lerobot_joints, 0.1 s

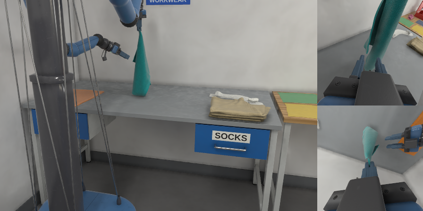R joints -9 56 69 0 -115 156, 713 -119 1236, 16 2 -99, -54 84 -7, 2. L joints -14 19 83 36 -54 -42, 662 -40 1058, 57 -63 -53, -74 -67 0, 35. Torso joints 816. Base. Camera -1186 -758 1319, 92 25 -30, 26 -97 0
{"right_j1.pos": -8.7, "right_j2.pos": 55.9, "right_j3.pos": 68.6, "right_j4.pos": -0.1, "right_j5.pos": -115.3, "right_j6.pos": 155.8, "right_grip.pos": 3, "left_j1.pos": -14.1, "left_j2.pos": 18.7, "left_j3.pos": 82.9, "left_j4.pos": 35.7, "left_j5.pos": -54.4, "left_j6.pos": -42.4, "left_grip.pos": 37, "t1.pos": 816.2, "forward.pos": 0.0, "left.pos": 0.0, "turn_left.pos": 0.0}

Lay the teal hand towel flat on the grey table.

{"right_j1.pos": -8.7, "right_j2.pos": 55.9, "right_j3.pos": 68.7, "right_j4.pos": -0.1, "right_j5.pos": -115.3, "right_j6.pos": 155.9, "right_grip.pos": 1, "left_j1.pos": -14.7, "left_j2.pos": 21.4, "left_j3.pos": 77.9, "left_j4.pos": 36.2, "left_j5.pos": -52.2, "left_j6.pos": -43.4, "left_grip.pos": 31, "t1.pos": 816.3, "forward.pos": 0.0, "left.pos": -0.1, "turn_left.pos": 0.0}
